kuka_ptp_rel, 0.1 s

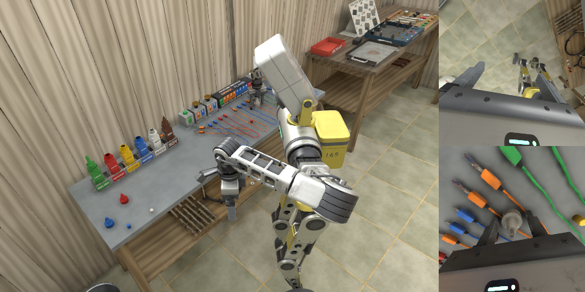R joints 65 91 -119 40 136 -60 15, 153 -757 16, -1 0 -100, -98 -18 1, 58. L joints 3 122 22 118 130 -94 35, 303 317 361, 0 0 -100, 0 -100 0, 110. Torso joints 478. Base. Camera 261 902 1095, 8 -75 -65, -100 -3 -9

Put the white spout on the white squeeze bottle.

R: GRIP(33.0)
